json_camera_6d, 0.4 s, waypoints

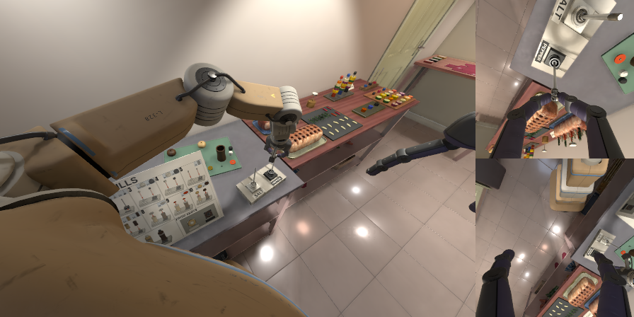R 324 49 277, 0 67 75, -87 -37 33, 126, tips 0 -74 146, 0 74 147. L 165 -18 680, 15 36 92, -92 -28 26, 7, tips 0 12 146, 0 -11 147. Base. Head 30 48. Camera 678, 0 -67 -75
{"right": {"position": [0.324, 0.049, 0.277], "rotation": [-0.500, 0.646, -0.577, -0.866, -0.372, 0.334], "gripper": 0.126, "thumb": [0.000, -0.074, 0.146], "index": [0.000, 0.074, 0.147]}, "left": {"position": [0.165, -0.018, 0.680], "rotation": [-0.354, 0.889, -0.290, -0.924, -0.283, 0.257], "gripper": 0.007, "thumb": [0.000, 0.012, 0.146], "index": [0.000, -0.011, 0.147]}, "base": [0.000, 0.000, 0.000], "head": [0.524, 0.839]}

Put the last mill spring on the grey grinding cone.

{"right": {"position": [0.324, 0.049, 0.277], "rotation": [-0.500, 0.646, -0.576, -0.866, -0.372, 0.335], "gripper": 0.126, "thumb": [0.000, -0.074, 0.146], "index": [0.000, 0.074, 0.147]}, "left": {"position": [0.165, 0.026, 0.729], "rotation": [-0.358, 0.887, -0.291, -0.923, -0.290, 0.251], "gripper": 0.000, "thumb": [0.000, 0.007, 0.144], "index": [0.000, -0.003, 0.144]}, "base": [0.000, 0.000, 0.000], "head": [0.523, 0.839]}
